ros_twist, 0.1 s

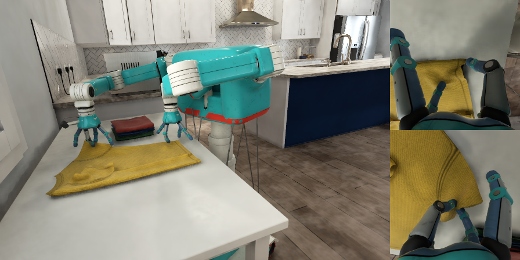R 538 -217 52, 0 -1 -100, -67 -75 0, 0, tips 0 -3 123, 75 0 122, 0 9 122, -75 0 121. L 236 -70 28, 0 1 -100, -97 -25 0, 58, tips 0 36 123, 96 0 108, 0 -36 123, -97 0 108. Base. Camera 767 710 374, -61 -72 -32, -75 66 -6

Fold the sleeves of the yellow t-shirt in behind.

right_twist: {linear: {x: 0.000, y: 0.000, z: 0.000}, angular: {x: 0.00, y: 0.00, z: 0.00}}
right_gripper: {position: 0.000}
right_thumb: {thumb_x: 0.000, thumb_y: 0.000, thumb_z: 0.000}
right_index: {index_x: 0.000, index_y: 0.000, index_z: 0.000}
right_middle: {middle_x: 0.000, middle_y: 0.000, middle_z: 0.000}
right_ring: {ring_x: 0.000, ring_y: 0.000, ring_z: 0.000}
left_twist: {linear: {x: 0.010, y: 0.008, z: -0.006}, angular: {x: 0.00, y: 0.00, z: 0.14}}
left_gripper: {position: 0.048}
left_thumb: {thumb_x: 0.000, thumb_y: 0.000, thumb_z: 0.000}
left_index: {index_x: 0.000, index_y: 0.000, index_z: 0.000}
left_middle: {middle_x: 0.000, middle_y: 0.000, middle_z: 0.000}
left_ring: {ring_x: 0.000, ring_y: 0.000, ring_z: 0.000}
cmd_vel: {linear: {x: 0.000, y: 0.000}, angular: {z: 0.00}}
